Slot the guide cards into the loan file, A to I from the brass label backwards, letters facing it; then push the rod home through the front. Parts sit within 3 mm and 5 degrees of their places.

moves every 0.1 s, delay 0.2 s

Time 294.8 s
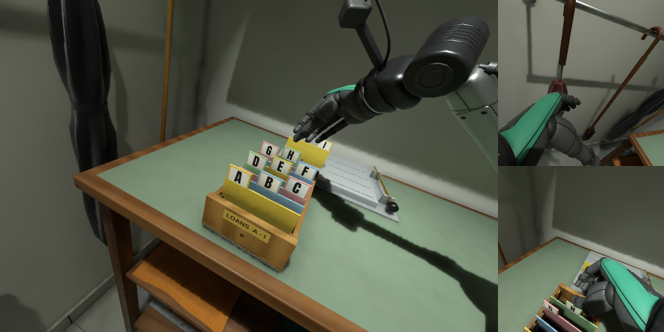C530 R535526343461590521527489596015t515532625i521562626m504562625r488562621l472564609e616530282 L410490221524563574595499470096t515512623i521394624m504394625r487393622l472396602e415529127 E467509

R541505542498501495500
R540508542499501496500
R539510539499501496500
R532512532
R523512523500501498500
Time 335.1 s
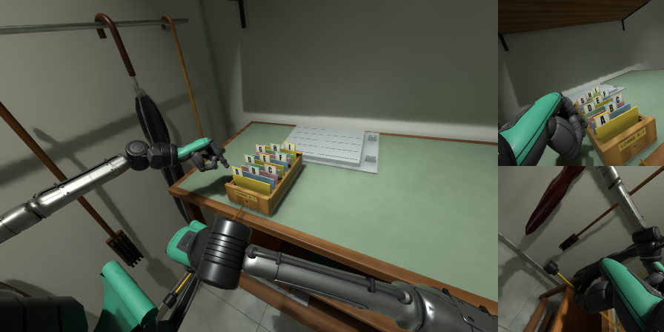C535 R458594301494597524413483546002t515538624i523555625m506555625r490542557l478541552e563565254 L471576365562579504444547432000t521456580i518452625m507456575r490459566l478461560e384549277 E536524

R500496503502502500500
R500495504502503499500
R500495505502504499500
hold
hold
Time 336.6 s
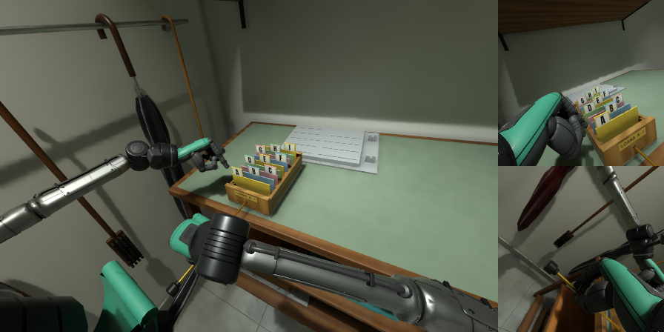C535 R460592305496596528415482550002t515538624i523555625m506555625r490542557l478541552e563563255 L471577365562579504444547432000t521456580i518452625m507456575r490459566l478461560e384549277 E536524

hold
hold
hold
L506498513498499504500
L513497526496497508500
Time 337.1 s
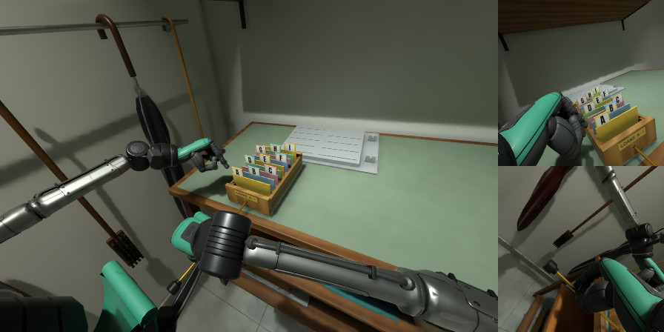C535 R460592306496596528415482550002t516538624i523555625m506555625r490542557l478541552e564560256 L471577365562579504444547432000t521456580i518452625m507456575r490459566l478461560e384549277 E536524

L522495541493496513500
L525495548492495515500
L528493552492494516500
L529494552492494516500
L532497548492494516500
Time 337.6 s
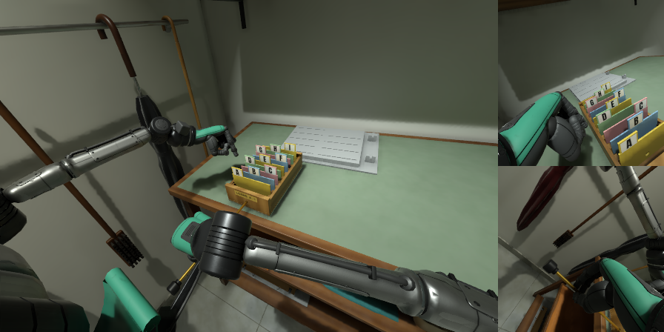C535 R460592306496596528415482550002t516538624i523555625m506555625r490542557l478541552e564560255 L478575381548588498440530426000t521456580i518452625m507456575r490459566l478461560e392539293 E536524

Rt498507498 L536502542493494516500e560476545
L539507534494494515500e561478535
L541509528495495513500
L540513522495496511500
L538517517496496510500
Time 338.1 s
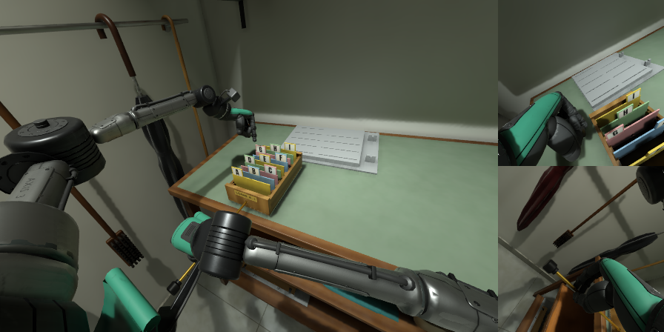C535 R460592306496596528415482550002t515538624i523555625m506555625r490542557l478541552e564560255 L494576402525596488443505418000t521456580i518452625m507456575r490459566l478461560e419528317 E536524

L529520510497497507500
L519523504499498504500
L509523500500499502500
L505520498
L503512498
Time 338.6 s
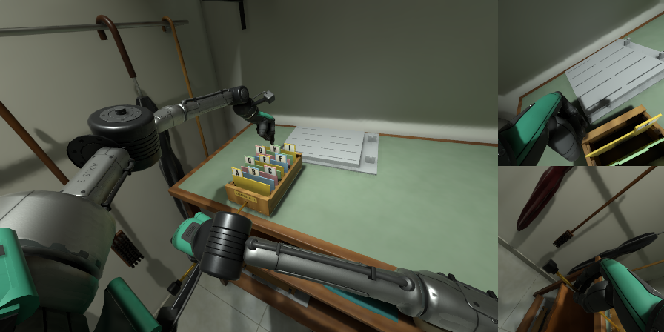C535 R460593306496596528415482550002t515538624i523555625m506555625r490542557l478541552e564560255 L508586408514598483447493416000t521456580i518452625m507456575r490459566l478461560e443529325 E536524

hold
hold
hold
L499499498
L499499496
L498499494
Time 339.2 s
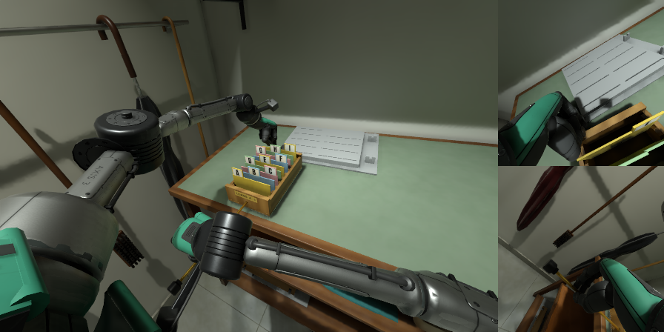C535 R460593306496596528415482550002t515538624i523555625m506555625r490542557l478541552e564560256 L509590407513598483447493416000t521456580i518452625m507456575r490459566l478461560e444531325 E536524

L498499494
hold
L500499498
Le500497500
hold
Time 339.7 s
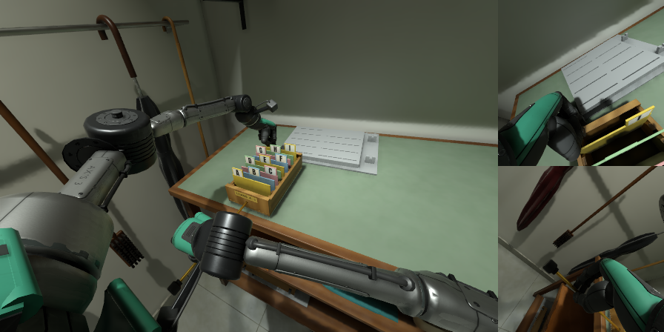C535 R460593306496596528415482550002t515538624i523555625m506555625r490542557l478541552e564560256 L509590405513598484447493416000t521456580i518452625m507456575r490459566l478461560e441530325 E536524

hold
hold
hold
Rt499508497
R501500502t500514495i499494498m500494498 Li499501500
R503500504t500516493i499492497m500493497
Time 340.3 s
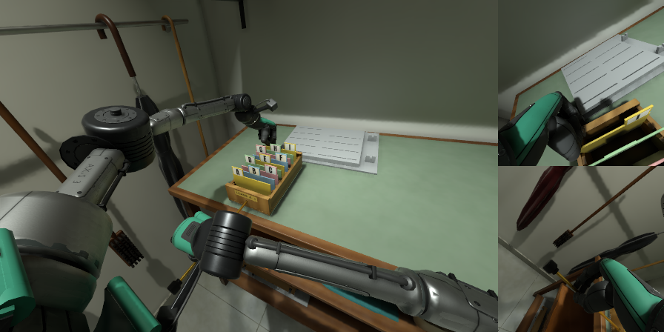C535 R460592306496596528415482550002t515538624i523555625m506555625r490542557l478541552e564560255 L509590405513598483447493416000t521456580i517452625m507456575r490459566l478461560e441529324 E536524

R504499505t500516494m500492497r500501499l500500499
R504499506i498491497
R504500506m499491496 Li500502499
R505500507
R505500507 Li500502500
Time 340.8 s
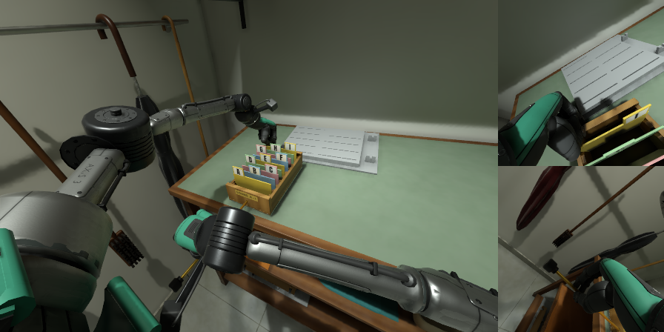C535 R461592307496596527415482550001t515539624i524555626m507554626r490543556l478541551e565560255 L509590405513598483447493416000t521456580i517450625m507456575r490459566l478461560e441529325 E536524

R505500507 Li499500500
R504500505 Li500502500
Li501506498
hold
Li501505498
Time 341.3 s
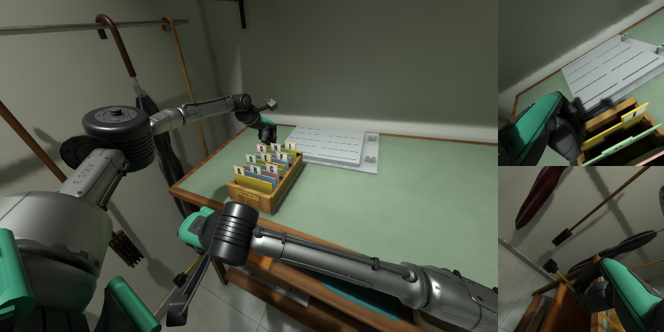C535 R462593309496596527415482550001t515539624i524554626m507554625r490543556l478541551e565560255 L509590405514598483447493416000t521456580i517448626m507456575r490459566l478461560e441529325 E536524

Li501506498
R502499502
Li501507498
R504499504
R508500508
R511500513 L500500499i502510497
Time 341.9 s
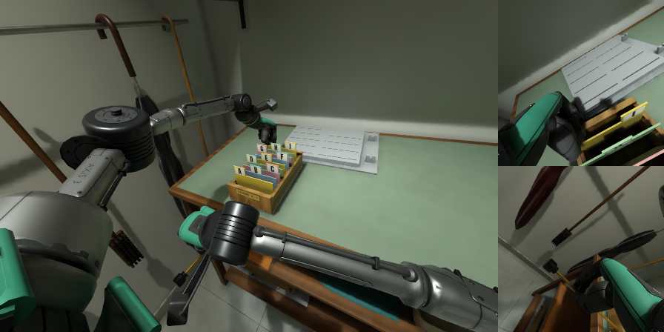C535 R462592309496596527415482550001t515539624i524554626m507554625r490543556l478541551e565559255 L509590405514598484447493416000t521456580i517448626m507456575r490459566l478461560e441529325 E536524

R512500516 Li502511496
R512499516
R512499516e505493501 Li501511496
R512499516e506486503 Li502512496
R512499517e505484503
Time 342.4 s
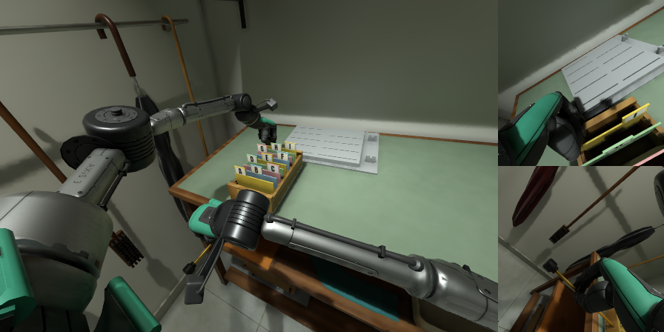C535 R466592315496596527415482550001t516539624i524554626m507554625r490543556l478541551e566559255 L509590405514598484447493416000t521456580i517449625m507456575r490459566l478461560e441529324 E536524

R510499514501501500500e504489501 Li502512495
R507499509 Li502513495
hold
hold
Li502513495
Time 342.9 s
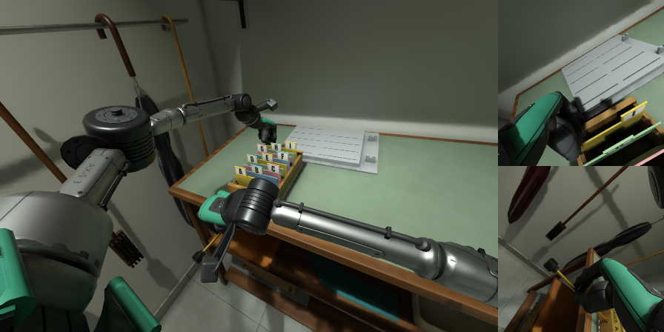C535 R470593320496596528415482550001t516539624i524555626m507554625r490543556l478541551e568554256 L509590405514598484447493416000t521456580i517450625m507456575r490459566l478461560e441529324 E536524

hold
hold
Li502512495
hold
Li502512495
hold
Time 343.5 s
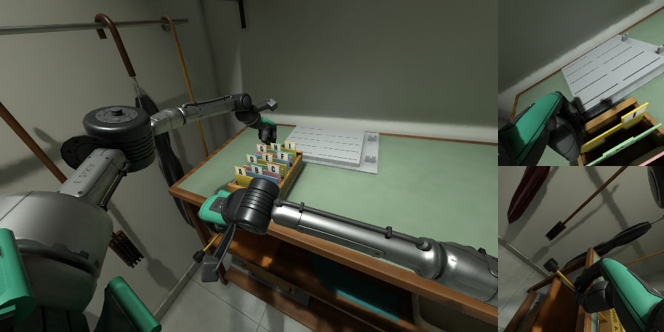C535 R470593320496596528415482550001t516539624i524554626m507554625r490543556l478541551e568554256 L509590405514598484447493416000t521456580i517452625m507456575r490459566l478461560e441529324 E536524

Rt498516494
hold
R502500500 L503499499500499500500
R504500499 L509498499500498501500
R506500498 L515498496500498501500
R507500497 L519499492
R505500498 L516500488
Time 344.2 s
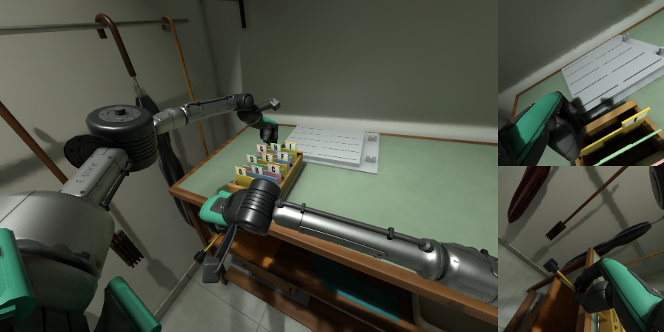C535 R470593320496596528415482550001t515539624i524554626m507554625r490543556l478541551e569554256 L510590405513598484448493415000t521456580i518455624m507456575r490459566l478461560e443529325 E536524

L510500487
R501500500 L503500490i501505498
Li501505498
L500500496500500501500i501506498
L500501497i501506498
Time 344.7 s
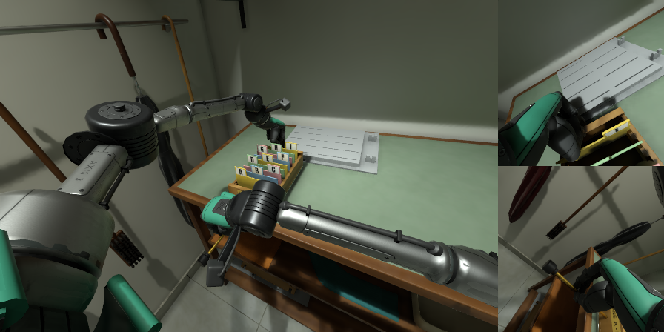C535 R472593319496596528415482550000t515538624i524554626m507554625r490543556l478541551e570554255 L516589401513598484449493414000t521456580i518454624m507456575r490459566l478461560e443527324 E536524

hold
hold
Li501505498
hold
R504500506
R508500512 Li500505498
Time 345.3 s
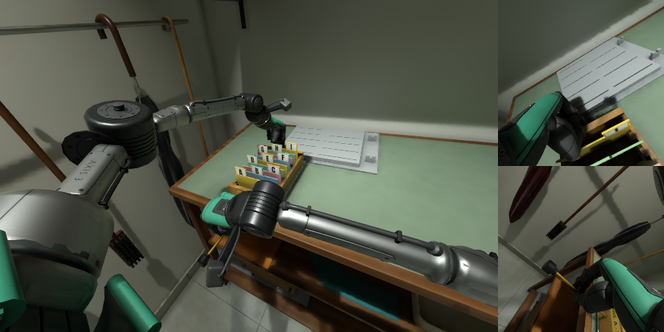C535 R472593319496596528415482550001t515538624i524554626m507554625r490543556l478541551e570554255 L517589401513598484449493414000t521456580i517453624m507456575r490459566l478461560e443527325 E536524

R512499518 Li500505498
R514499522
R515500524
R516500524
R516500524
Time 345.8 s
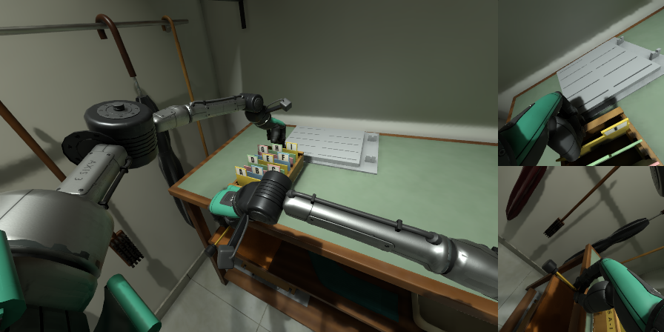C535 R475593325496596528415482550000t515538624i524554626m507554625r490543556l478541551e570554255 L517589401513598484449493414000t521456580i517452625m507456575r490459566l478461560e443527325 E536524

R515499523
R511499517
R507499510
hold
hold
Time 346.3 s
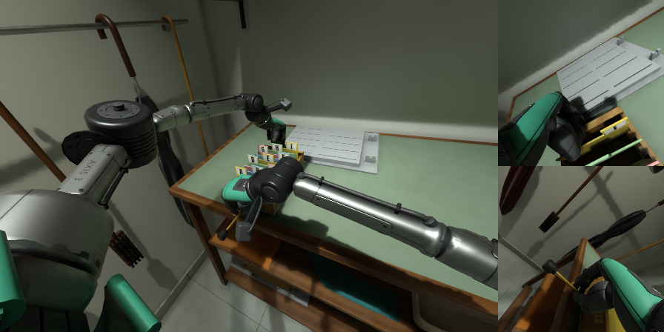C535 R480593334496596527415482550001t515538624i524554626m507554625r490543556l478541551e569553256 L517589401513598484449493414000t521456580i517452625m507456575r490459566l478461560e443527325 E536524

hold
Rt500511496i499495498m499494497
Rt500503499i500498499m500498499
Rt500499500i500501500m500501500
Rt500499500i500501500m500501500
Rt499498500i499502500m500502500
Rt500498500i500503500m500503500
Rt500495500i500506500m500507500r500499502l500500501
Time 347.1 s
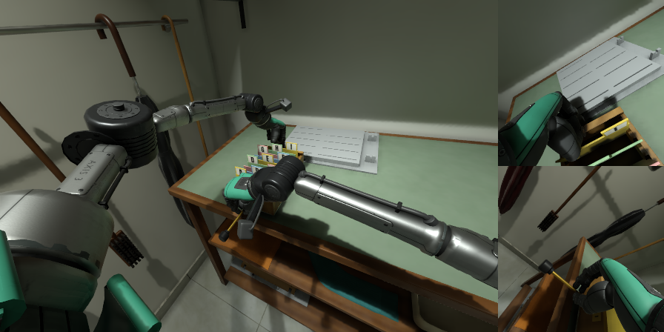C535 R481593335496596528415482550004t515537624i524556626m507555626r490543556l478541551e569553256 L517589400513598484449493414000t521456580i517453624m507456575r490459566l478461560e443527324 E536524

Rt500496500m500505500r500498503l500499503
Rt500498500r500497504
Ri500501500r500499506l501498505 Li500504498
R499497499r500500504l501500503e501494501 Li500503499
R499489498r500500503l500500503e503485503 Li500503499
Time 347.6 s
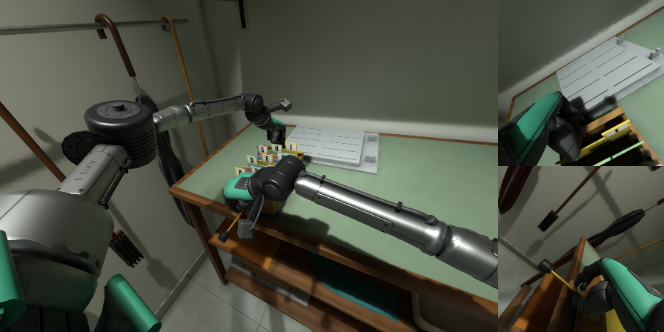C535 R481593335496596528415482550014t515532624i524561626m507561626r490541559l478541553e569553256 L517589400513598484449493414000t521456580i517454624m507456575r490459566l478461560e443527324 E536524

R496481493500500499500m499500500r500500502l500500502e504477503 Li500502499e500497500
R489484478500500497500r500500502e506480501
R482490464501500496500r500500502e505486500
R482497462501500496500r500500502l501500501e504493499
R486499471500500497500e501495500 Li500502499
